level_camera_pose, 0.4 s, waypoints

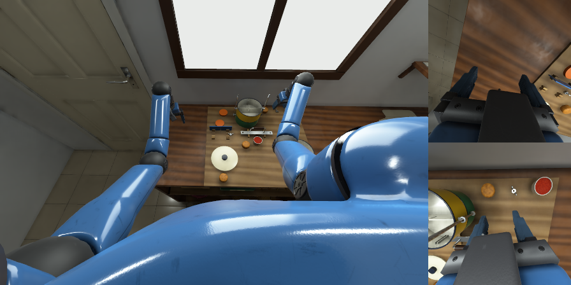R 391 637 613, -5 96 26, 99 1 16, 56. L -226 647 498, 0 100 0, 97 0 26, 94. Base. Camera 774, 0 87 49, 100 0 0
R598659403495596526599501516056 L444662375500600500597500526094 B500500500

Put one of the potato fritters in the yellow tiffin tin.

R605657417496596527599500516056 L444662374
